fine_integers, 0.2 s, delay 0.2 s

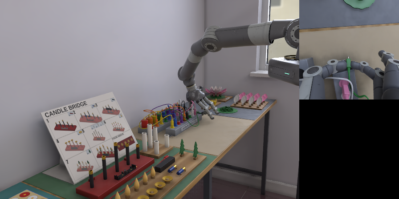R 310 -597 27, -34 -1 -94, -61 77 21, 7, tips 0 -18 157, 30 94 176, 0 13 160, -30 95 176. Base. Camera 798 1182 570, -9 -97 -23, -99 10 -4
31009,-59736,2730,9641,-26367,-1500,722,0,-1774,15702,3034,9414,17603,0,1279,15968,-3034,9468,17624,0,0,0

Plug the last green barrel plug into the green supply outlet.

31015,-59776,2050,9593,-26078,-1321,0,0,-1464,15569,3034,9435,17586,0,595,15643,-3034,9514,17621,-2,-3,-1
